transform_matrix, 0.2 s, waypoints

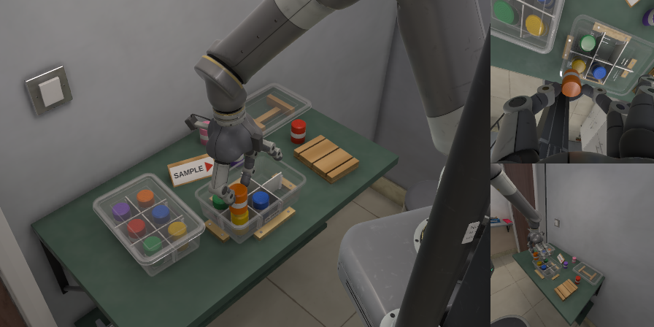R 389 285 166, -3 -5 -100, 67 -74 2, 37, tips 0 -33 175, 30 118 163, 0 27 178, -30 116 164. Base. Camera -369 475 930, 72 -20 -67, -28 -96 -2
matrix: 0.743 0.669 -0.026 0.389 0.668 -0.743 -0.048 0.285 -0.052 0.018 -0.999 0.166; gripper: 0.037; thumb: 0.000 -0.033 0.175; index: 0.030 0.118 0.163; middle: 0.000 0.027 0.178; ring: -0.030 0.116 0.164
base: 0.000 0.000 0.000

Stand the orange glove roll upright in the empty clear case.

matrix: 0.613 0.790 -0.020 0.417 0.788 -0.612 -0.061 0.243 -0.061 0.021 -0.998 0.176; gripper: 0.022; thumb: 0.000 -0.032 0.176; index: 0.030 0.119 0.162; middle: 0.000 0.024 0.177; ring: -0.030 0.115 0.165
